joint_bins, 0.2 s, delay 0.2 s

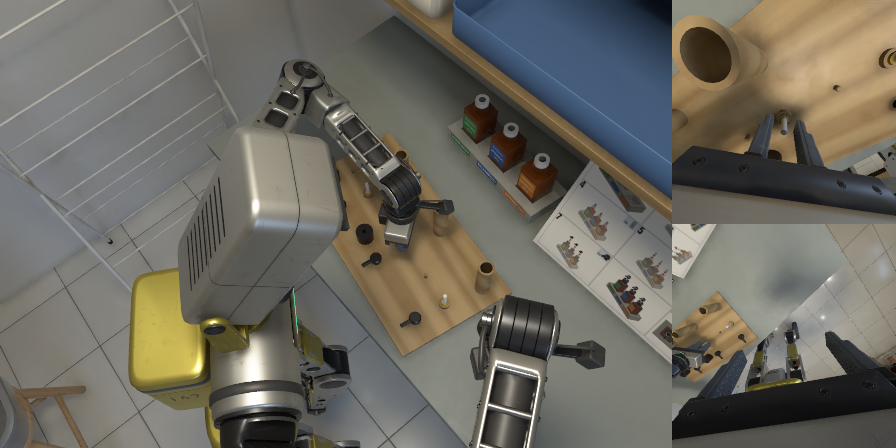R joints 128 38 -99 104 -58 97 -114, 379 -138 1209, 0 0 -100, 0 -100 0, 110. L joints 46 67 -71 129 63 -83 38, 306 251 886, 0 0 -100, -39 -92 0, 29. Torso joints 471. Base. Camera 242 -325 2049, -6 48 -88, 98 -12 -13

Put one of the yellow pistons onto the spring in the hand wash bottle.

128 128 128 128 128 128 128 255 128 128 128 128 128 128 128 0 128 128 128 128
